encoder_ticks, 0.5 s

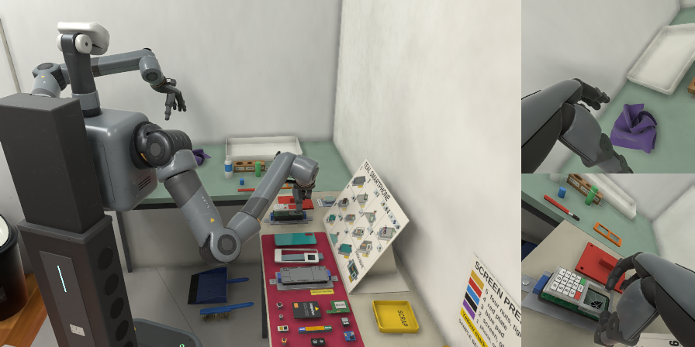R joints -20 32 33 121 57 -81 -23, 390 -500 52, -1 0 -100, 98 21 0, 19, tips 17 21 109, 26 69 109, 6 45 63, -13 42 57. L joints 91 62 -72 96 -107 74 -123, 601 78 268, 0 0 -100, -100 0 0, 96, tips 17 13 122, 29 -106 123, 6 -107 125, -18 -107 121. Torso joints 575. Base. Camera -794 -786 792, 84 30 -45, 33 -94 -2
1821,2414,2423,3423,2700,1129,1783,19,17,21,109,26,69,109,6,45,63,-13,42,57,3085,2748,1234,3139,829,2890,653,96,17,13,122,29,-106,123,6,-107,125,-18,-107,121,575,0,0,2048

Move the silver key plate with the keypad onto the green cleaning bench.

1881,2449,2396,3372,2694,1127,1801,4,19,42,100,24,48,98,6,45,63,-13,41,57,3085,2747,1233,3137,829,2890,652,96,17,13,122,29,-106,123,6,-107,125,-18,-107,121,575,0,0,2048
